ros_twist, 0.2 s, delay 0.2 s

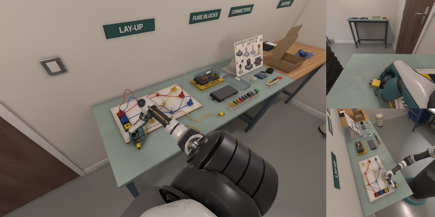R 383 -278 14, -46 35 -82, 61 79 0, 9, tips 16 29 124, 16 62 125, 7 44 66, -10 41 59, -21 41 53. Base. Head -52 45. Camera 42 -69 680, 43 -55 -72, -79 -62 0

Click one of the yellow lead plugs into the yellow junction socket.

twist: {linear: {x: 0.000, y: 0.000, z: 0.000}, angular: {x: 0.00, y: 0.00, z: 0.00}}
gripper: {position: 0.000}
thumb: {thumb_x: 0.014, thumb_y: 0.108, thumb_z: -0.038}
index: {index_x: 0.024, index_y: -0.108, index_z: -0.048}
middle: {middle_x: 0.001, middle_y: -0.001, middle_z: -0.018}
ring: {ring_x: 0.001, ring_y: 0.000, ring_z: -0.017}
little: {little_x: -0.001, little_y: -0.001, little_z: -0.017}
cmd_vel: {linear: {x: 0.000, y: 0.000}, angular: {z: 0.00}}
head: {pan: 0.00, tilt: 0.00}
